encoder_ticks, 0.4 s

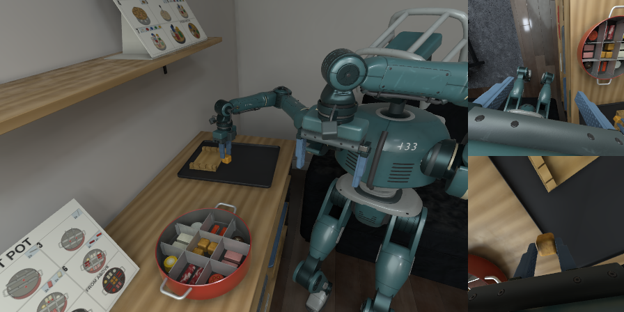R joints 86 131 -81 114 -84 90 70, 157 -578 144, 7 0 -100, -100 -6 -7, 33. L joints 143 -4 -114 60 -32 98 -124, 413 -52 403, 0 0 -100, 0 -100 0, 110. Torso joints 315. Base. Camera 878 92 725, -65 -56 -52, -62 78 -6
3021,3540,1128,3350,1094,3077,2848,33,3677,1999,749,2728,1685,3165,641,110,315,0,0,2048

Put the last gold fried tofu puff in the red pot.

3016,3384,1135,3396,1081,3049,3016,32,3676,2000,748,2734,1685,3160,642,110,318,0,0,2048
